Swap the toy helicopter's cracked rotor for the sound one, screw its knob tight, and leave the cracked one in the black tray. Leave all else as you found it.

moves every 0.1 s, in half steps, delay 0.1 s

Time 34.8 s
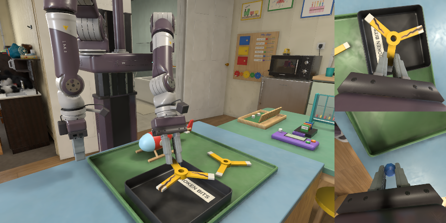C517 R433579389500600500553500415027e431452398 L507575374516588456406500466019e496475448

L506546501
L504544500
L502538502500500500500
L500526504
L500512504
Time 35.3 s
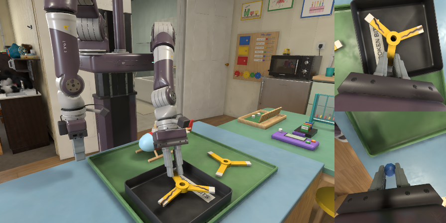C517 R433579389500600500553500415027e431452398 L508587373516589456406500466019e497488450

hold
hold
hold
L500498504500500500523
hold
hold
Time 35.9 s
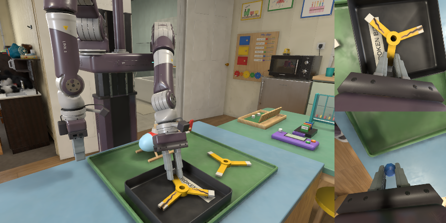C517 R433579389500600500553500415027e431452398 L508588374516589456406500466036e497489450

hold
L502482502
L502458504
L513440515504498502500
L533440535514494503500
